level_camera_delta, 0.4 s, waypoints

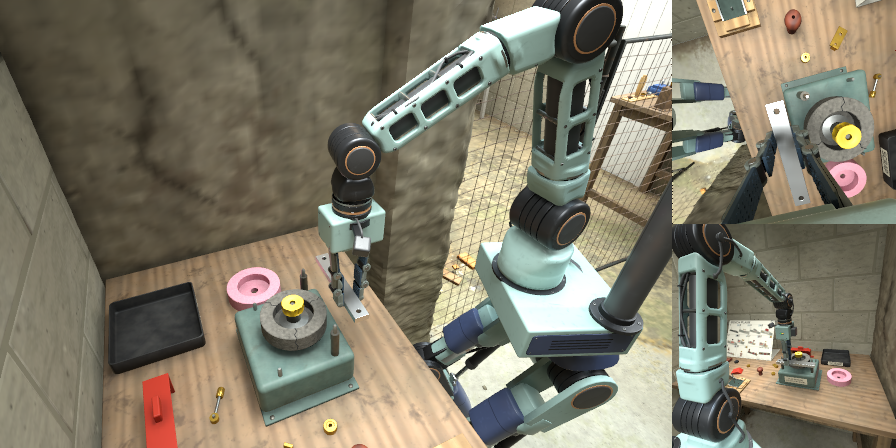R 24 536 544, -1 100 -1, -91 -1 -41, 27. Base. Camera 1527, 0 58 82, 100 0 0

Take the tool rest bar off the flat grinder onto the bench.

R540590530501500500488 B500500500
